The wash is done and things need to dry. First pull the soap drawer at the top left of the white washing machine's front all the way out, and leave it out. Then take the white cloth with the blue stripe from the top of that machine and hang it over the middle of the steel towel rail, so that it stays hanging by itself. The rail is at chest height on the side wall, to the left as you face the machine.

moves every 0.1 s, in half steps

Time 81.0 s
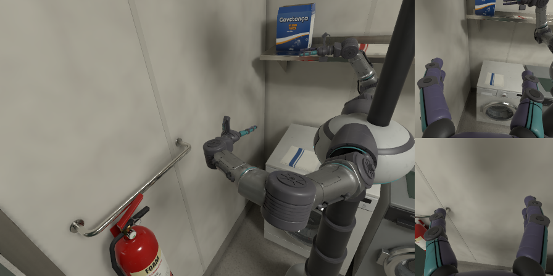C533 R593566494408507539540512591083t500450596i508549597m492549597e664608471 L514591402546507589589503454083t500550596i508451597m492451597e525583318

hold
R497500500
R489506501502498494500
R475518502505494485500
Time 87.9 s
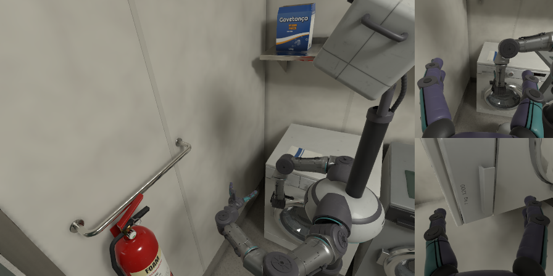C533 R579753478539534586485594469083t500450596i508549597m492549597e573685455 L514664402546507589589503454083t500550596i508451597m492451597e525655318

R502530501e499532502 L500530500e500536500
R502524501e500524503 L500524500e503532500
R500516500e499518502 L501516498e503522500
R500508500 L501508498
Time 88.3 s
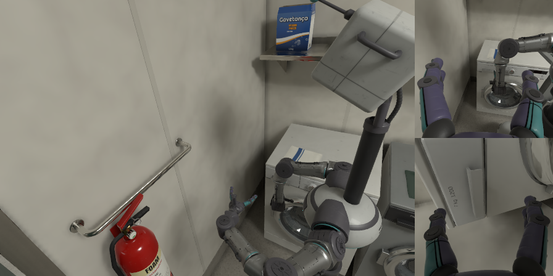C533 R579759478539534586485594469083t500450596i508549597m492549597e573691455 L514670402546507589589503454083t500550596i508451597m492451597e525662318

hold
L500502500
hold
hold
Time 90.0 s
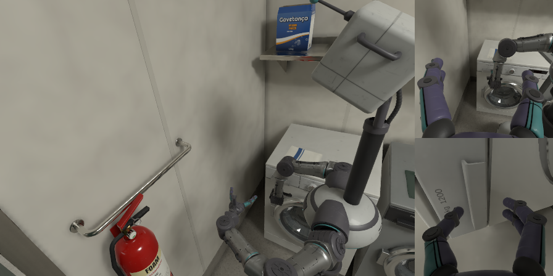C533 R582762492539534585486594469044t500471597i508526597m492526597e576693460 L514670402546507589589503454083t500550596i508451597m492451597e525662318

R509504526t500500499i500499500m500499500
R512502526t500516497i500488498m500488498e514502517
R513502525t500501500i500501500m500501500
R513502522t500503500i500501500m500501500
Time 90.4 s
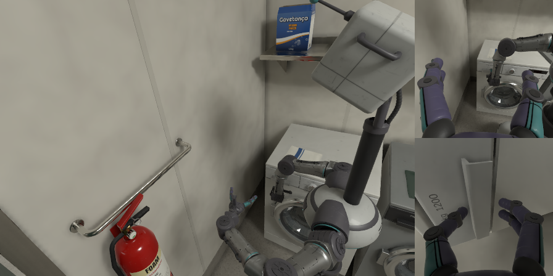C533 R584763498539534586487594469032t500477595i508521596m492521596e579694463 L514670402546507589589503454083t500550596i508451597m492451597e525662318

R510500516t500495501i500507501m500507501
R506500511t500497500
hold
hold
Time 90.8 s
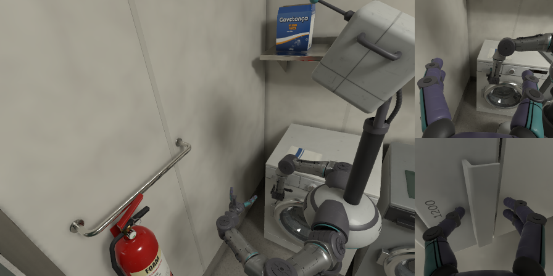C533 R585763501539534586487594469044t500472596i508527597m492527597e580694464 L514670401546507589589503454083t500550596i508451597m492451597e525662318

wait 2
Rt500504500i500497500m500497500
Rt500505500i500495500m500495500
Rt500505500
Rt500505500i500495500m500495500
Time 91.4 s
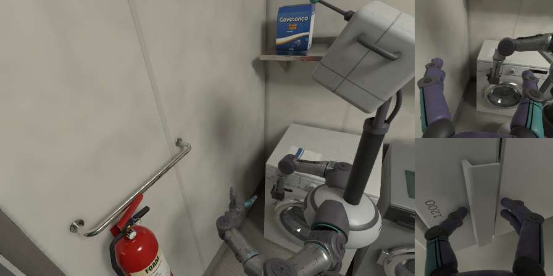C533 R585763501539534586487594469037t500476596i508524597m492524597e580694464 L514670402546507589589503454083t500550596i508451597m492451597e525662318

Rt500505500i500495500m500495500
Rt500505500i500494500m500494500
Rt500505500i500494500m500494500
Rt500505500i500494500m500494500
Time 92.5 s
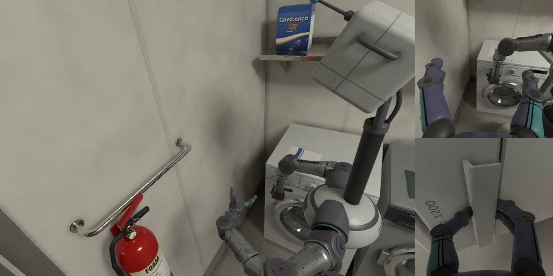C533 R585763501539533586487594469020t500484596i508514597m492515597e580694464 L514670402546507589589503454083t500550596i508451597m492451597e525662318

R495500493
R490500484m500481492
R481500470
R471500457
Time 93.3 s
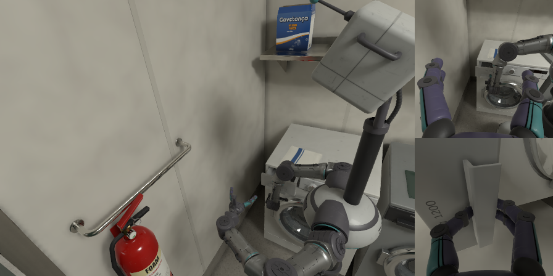C533 R573763483539533586487594469019t500484595i508514597m492515597e574696455 L514670402546507589589503454083t500550596i508451597m492451597e525662318

R456500435
R456500435
R457500436
R460500442
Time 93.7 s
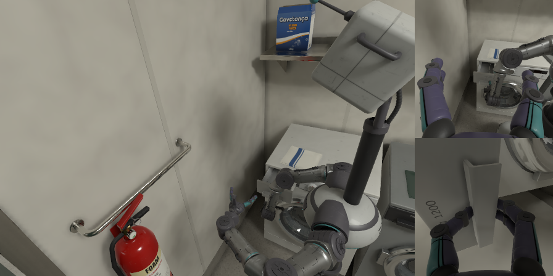C533 R565763470539533586487594469019t500484595i508514597m492515597e570699445 L514670402546507589589503454083t500550596i508451597m492451597e525662318

R465500451
R473500461
R481500473
R486500483
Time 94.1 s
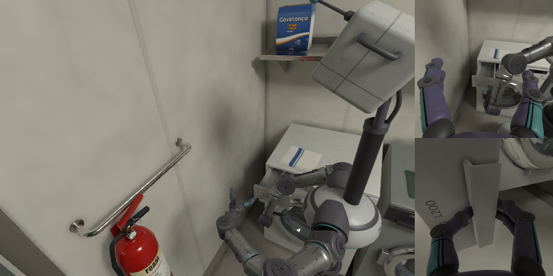C533 R558763461539534586487594469019t500484595i508514597m492515597e569701438 L514670401546507589589503454083t500550596i508451597m492451597e525662318

R491500487
R491500489
R494500492
R497500495
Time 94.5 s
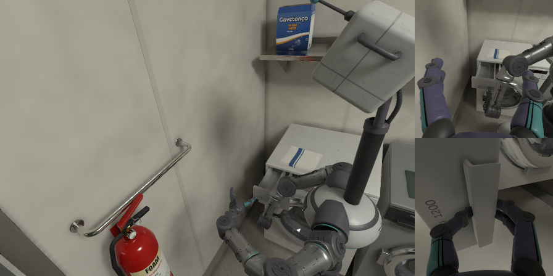C533 R557763459539533586487594469019t500484595i508514597m492515597e569703436 L514670402546507589589503454083t500550596i508451597m492451597e525662318

hold
hold
Rt500511497i500490497m500490497
R495500493t500501500i500500501m500500501
R494500492t500499500i500501500m500501500
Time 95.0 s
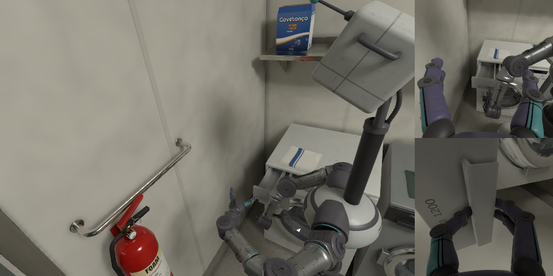C533 R557763459539534586487594469023t500482596i508515598m492515598e569703436 L514670402546507589589503454083t500550596i508451597m492451597e525662318

R495500493
R497500495t500500499i500501499m500501499
R497498495
R495498493t500497500i500505500m500506500
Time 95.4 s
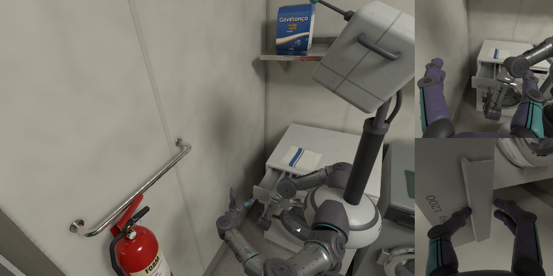C533 R556763457539534585486594469024t500481596i508516597m492516597e569703434 L514670401546507589589503454083t500550596i508451597m492451597e525662318

R495500493499500502500t500492500i500509500m500510500
R492496491497500503500t500490501i500511500m500511500
R491488487493500505500t500493500
R492466488486500507500t500497500i500504499e488452524
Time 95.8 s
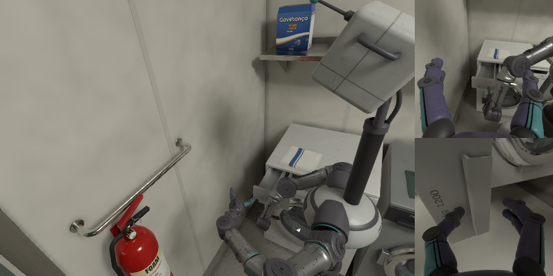C533 R554761455538539584484592465044t500472596i508526597m492527597e568702434 L514670401546507589589503454083t500550596i508451597m492451597e525662318

R492442491482500508500m500501500e487422539
R495416493478500510500e492398546
R500398497475500510500
R506398508477496509500
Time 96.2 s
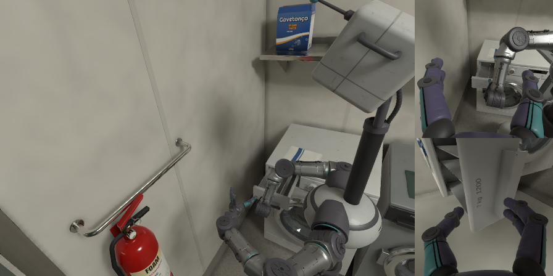C533 R553745454535553577478585452044t500472596i508527596m492527597e567680443 L514670401546507589589503454083t500550596i508451597m492451597e525662318

R516412519476494503500
R530436539477490493500e544430562
R541460559481484486500e553450567
R551474573482480481500e559462567
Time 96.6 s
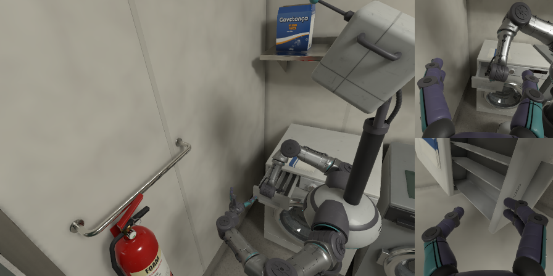C533 R560730464531565569488575435044t500472596i508527596m492527597e576663456 L514670402546507589589503454083t500550596i508451597m492451597e525663318

R555482580480478480500
R557486584480478477500
R558486582480478477500
R557486578480476477500e582482549
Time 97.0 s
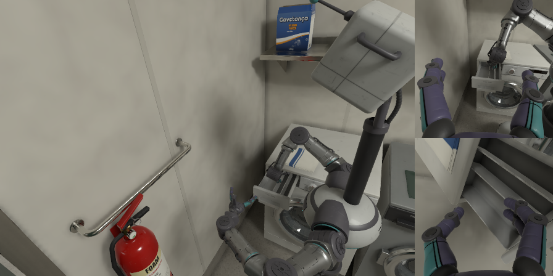C533 R573726482531571564512564424044t500472596i508527596m492527597e592656469 L514670401546507589589503454083t500550596i508451597m492451597e525662318

R555486574480476477500e581488541
R551486560481478479500e573490529
R546488545481476479500
R542490528480476477500
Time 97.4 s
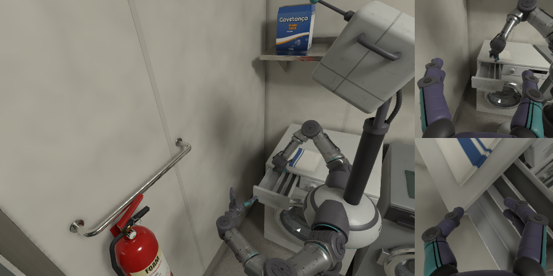C533 R584724494532575559536548420044t500472596i508527596m492527597e608654477 L514670401546507589589503454083t500550596i508451597m492451597e525662318

R540490518480476477500
R539490516481478479500
R541490514481478479500
R541490514480476477500
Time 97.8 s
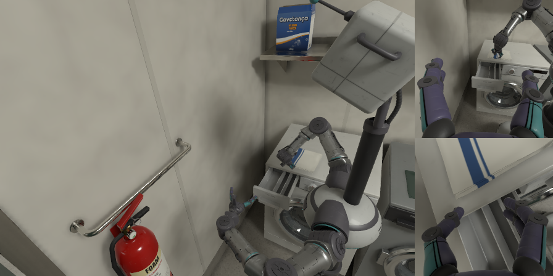C533 R592722497534577554554531421044t500472596i508527596m492527597e618652478 L514670402546507589589503454083t500550596i508451597m492451597e525662318

R539490516480476477500e544500504
R538490514481476479500e543502503
R538492514481478479500e538500499
R538492514481478479500e534500498
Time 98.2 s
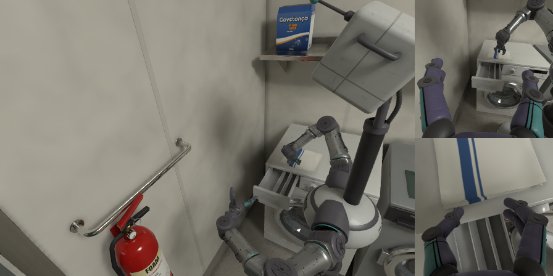C533 R601720501539579548572506431044t500472596i508527596m492527597e628652478 L514670401546507589589503454083t500550596i508451597m492451597e525662318

R536492513483480480500e531500498
R526494509486484485500
R516496506492490491500
R507496504497496495500
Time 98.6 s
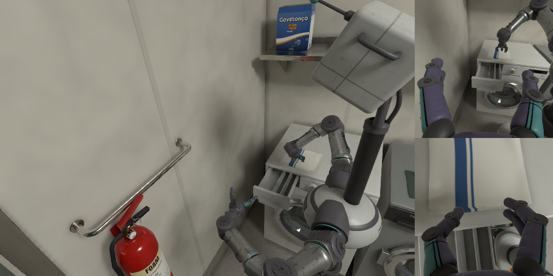C533 R607719503542579545579493439044t500472596i508527596m492527597e633652477 L514670402546507589589503454083t500550596i508451597m492451597e525662318

R503498500498498499500
hold
R500500500
Rt500502500i500498500m500498499
R502506504t500501500i500499500m500499499
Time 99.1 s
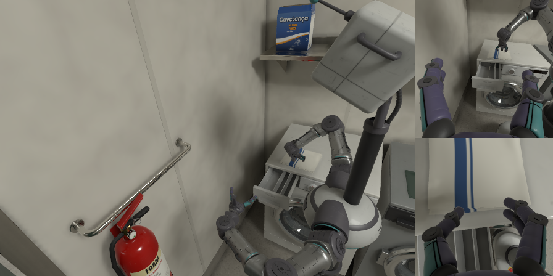C533 R607719503542579545579492439044t500472596i508527596m492527597e633652477 L514670402546507589589503454083t500550596i508451597m492451597e525662318

R505512507t500511499i500492500m500492499
R508522512t500501500i500499500m500499500
R510532516502502501500t500504500i500497500m500496500
R510536519t500498500i500501500m500501500
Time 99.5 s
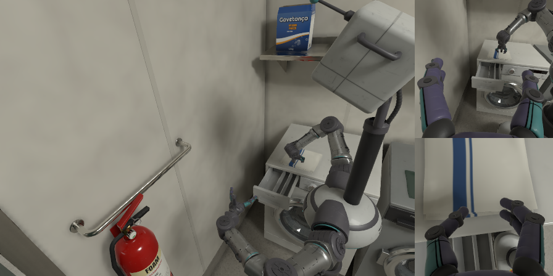C533 R608724505542579545579493439035t500477596i508523596m492523596e632654479 L514670401546507589589503454083t500550596i508451597m492451597e525662318

R511536520
R511536520t500499500e498526511
R511534518500502500500e498526511
R509526513e496518507
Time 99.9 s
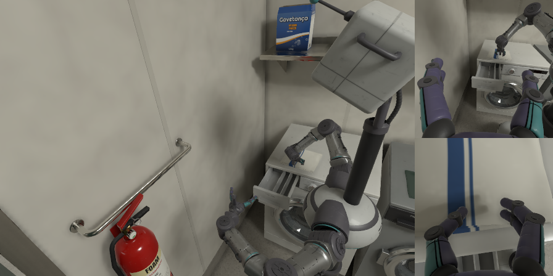C533 R610731509542579545578493438036t500476596i508523596m492523596e631659481 L514670401546507589589503454083t500550596i508451597m492451597e525662318

R506516508e496510505
Re500508503
R500502500
hold
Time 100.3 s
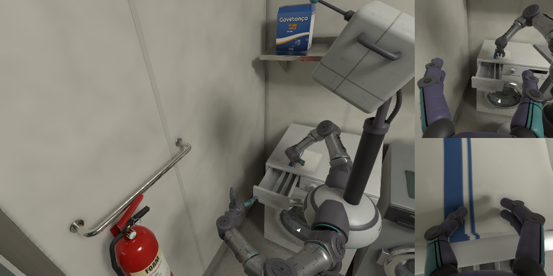C533 R611734511543579544578493438036t500476596i508523596m492523596e631661482 L514670402546507589589503454083t500550596i508451597m492451597e525662318

hold
hold
R500504500
R500508500
R500510500
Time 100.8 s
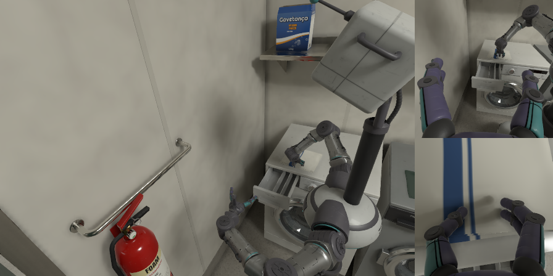C533 R611735511543579545578493438036t500476596i508523596m492523596e631661482 L514670402546507589589503454083t500550596i508451597m492451597e525662318

R500512500
R500512500
R500500500m500499501
hold
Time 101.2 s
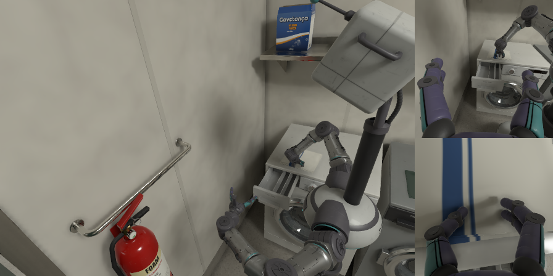C533 R611735511543579545578493438036t500476596i508523596m492524596e630661482 L514670401546507589589503454083t500550596i508451597m492451597e525662318

hold
R503500500m500499501
Rm500499501
Rm500499501
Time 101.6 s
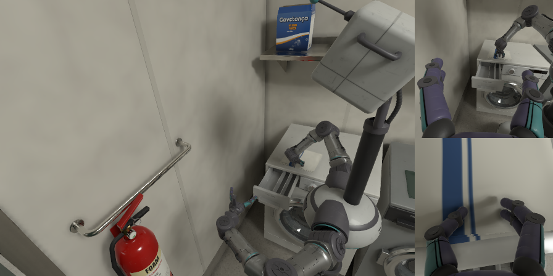C533 R611735511543579544578493438036t500476596i508523596m492523597e630661482 L514670401546507589589503454083t500550596i508451597m492451597e525662318

hold
R500504500
hold
R502504501
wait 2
Rt500503500i500497500m500496500
Rt500505500i500495500m500495500
hold
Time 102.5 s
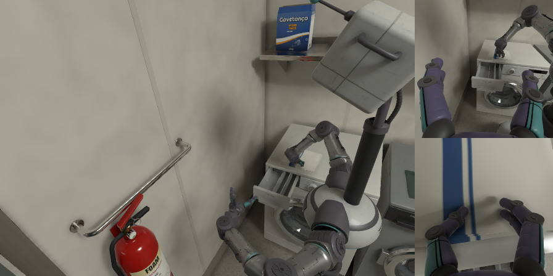C533 R611736511543579544578493438033t500478596i508522597m492523597e630661482 L514670401546507589589503454083t500550596i508451597m492451597e525662318

R502506501502500501500t500505500i500495500m500495500
Rt500505500i500495500
R502504501t500505500i500495500m500499500
Rt500505500i500495500
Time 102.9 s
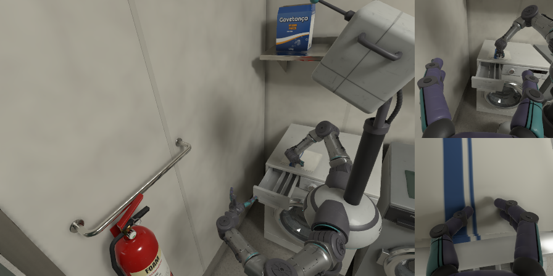C533 R611736511543578545578493438026t500482596i508517597m492523597e630661482 L514670401546507589589503454083t500550596i508451597m492451597e525662318

Rt500505500i500496500
Rt500505500i500496500m500500501
Rt500505500i500496500
Rt500505500i500496500
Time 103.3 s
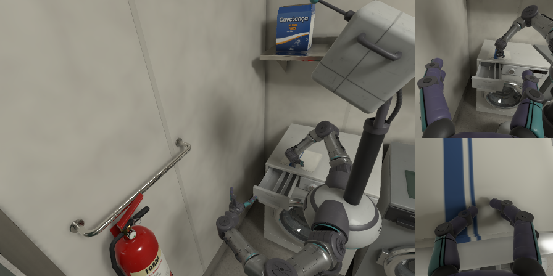C533 R611736511543578545578493438018t500488596i508511597m492524596e630661482 L514670401546507589589503454083t500550596i508451597m492451597e525662318

Rt500505500i500495500
Rt500505500i500495500
Rt500505500i500495500
Rt500505500i500495500
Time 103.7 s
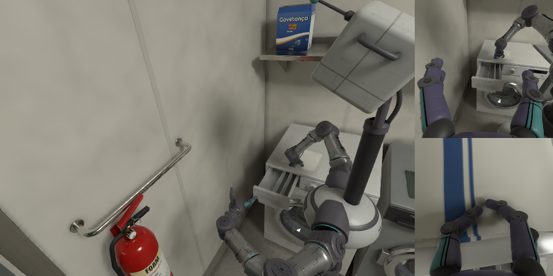C533 R611736511543578545578493438010t500494596i508506597m492524597e630661482 L514670401546507589589503454083t500550596i508451597m492451597e525662318

Rt500505500i500495500
Rt500505500i500495500
Rt500505500i500495500
hold
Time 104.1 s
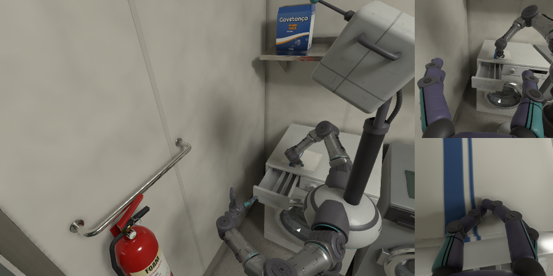C533 R611736511543578545578493438004t500498597i508503598m492524597e630661482 L514670401546507589589503454083t500550596i508451597m492451597e525662318

Rt500515491i500488493m500488498
Rt500525478i500477485m500476493
Rt500529467i500472477m500469487
Rt500521476i500477481m500476489
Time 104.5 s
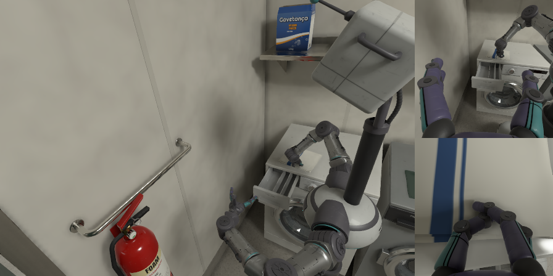C533 R611736511543579545578493438000t500516585i508489590m492508593e630662482 L514670401546507589589503454083t500550596i508451597m492451597e525662318

R500504500t500511489i500486489m500485493
Rt500505498i500493496m500491497
Rt500503500i500494498m500494499
Rt500503499m500493498
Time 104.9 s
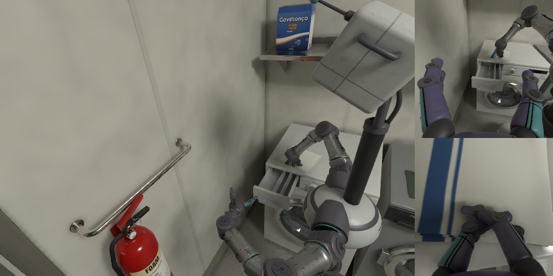C533 R611736511542579545578493438000t500521582i508483588m492500590e630662482 L514670401546507589589503454083t500550596i508451597m492451597e525662318

Rt500504497i500493494m500492497
Rt500504496i500492492m500492496
hold
Ri500493493
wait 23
Ri500494495
hold
hold
Ri500493494
hold
hold
hold
hold
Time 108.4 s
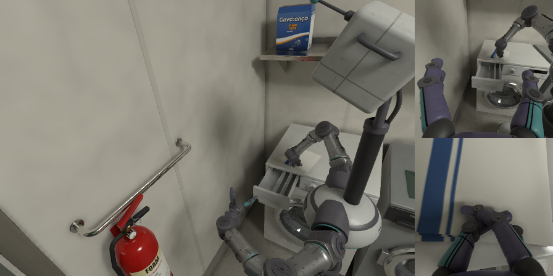C533 R611736511542579545578493438000t500521582i508482587m492499590e630662482 L514670401546507589589503454083t500550596i508451597m492451597e525662318

hold
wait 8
R500494500t500502498i500495496m500495498
R500488503t500490506i500511505m500505503
R499480507t500471514i500533510m500520506
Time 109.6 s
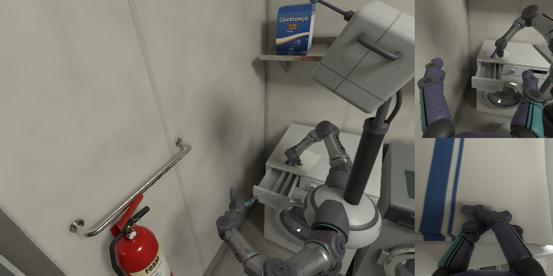C533 R611735511542579545578493438000t500520582i508484588m492500591e630661482 L514670402546507589589503454083t500550596i508451597m492451597e525662318

R498472514499502502500t500452515i500540509m500527506
R498474527496504502500t500457515
R499482538496506502500t500466508
R498488546495508503500t500483500i500516500
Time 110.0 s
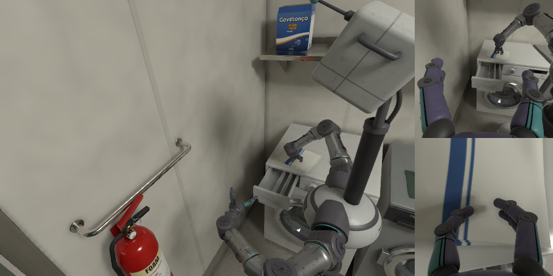C533 R611730517543580542576493436030t500480597i508519597m492524597e631659481 L514670402546507589589503454083t500550596i508451597m492451597e525662318

R495492549495508503500
R496498547495508503500i500505500
R497504543496506502500
R497508540497504503500
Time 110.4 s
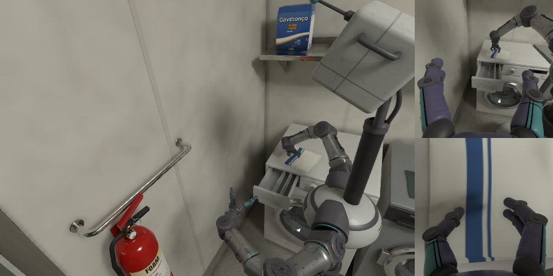C533 R610730527543583536573491432044t500472596i508527597m492527597e627662483 L514670402546507589589503454083t500550596i508451597m492451597e525662318

R499512538497504503500
R500512537499504502500
R498512533499504502500
R497508524
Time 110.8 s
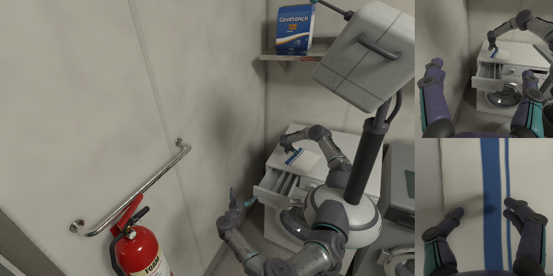C533 R609732535543584533571491430044t500472596i508527597m492527597e622668484 L514670402546507589589503454083t500550596i508451597m492451597e525662318

R500506516499502502500
R501502508
hold
hold
hold
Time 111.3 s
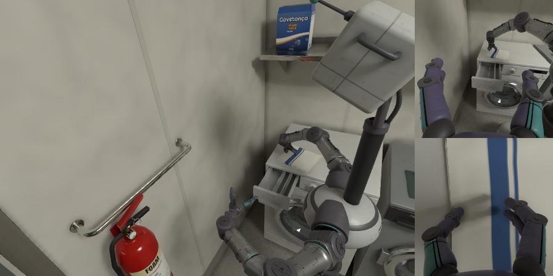C533 R609733537543585532570491429044t500472596i508527597m492527597e620670485 L514670402546507589589503454083t500550596i508451597m492451597e525662318

R500502500498500499500
R500506500
R500510500498500499500
R500510500
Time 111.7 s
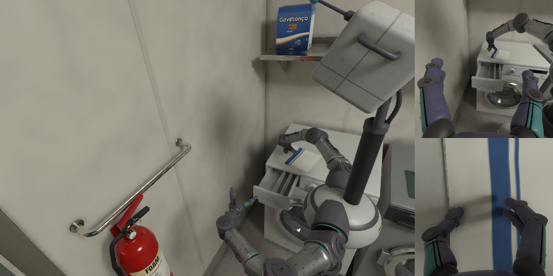C533 R609735537544584531570490429044t500472596i508527597m492527597e620671485 L514670402546507589589503454083t500550596i508451597m492451597e525662318

R500510500
R501512498
R500498500
hold
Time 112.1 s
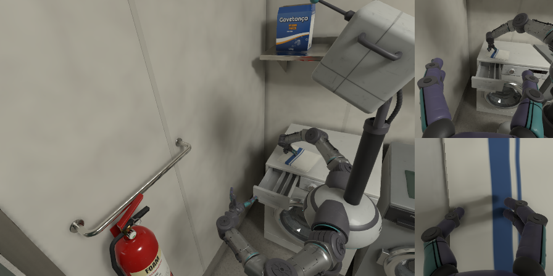C533 R609735537543585531570491429044t500472596i508527597m492527597e619671485 L514670401546507589589503454083t500550596i508451597m492451597e525662318

hold
R501500498
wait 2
R501502498
R501504498
Rt500500501
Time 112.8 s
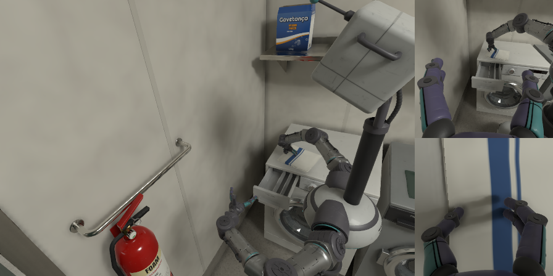C533 R609735537543584531570491429044t500472596i508527597m492527597e619671485 L514670401546507589589503454083t500550596i508451597m492451597e525662318

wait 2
Rt500503500i500497500m500496500
R502504501t500505500i500495500m500495500
Ri500495500m500495500
Rt500505500i500495500m500495500
